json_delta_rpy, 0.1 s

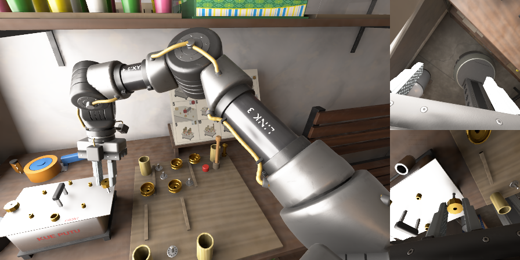R 558 -47 154, -24 20 -95, -63 -78 0, 26. L 361 395 281, 0 0 -100, 10 -99 0, 110. Base. Head -34 32. Camera 124 -51 540, 70 -48 -53, -56 -83 0

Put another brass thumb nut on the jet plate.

{"right": {"position": {"x": 0.1, "y": 0.4, "z": -3.3}, "rotation": {"roll": -0.1, "pitch": -0.2, "yaw": 0.0}, "grip": 0.00}}
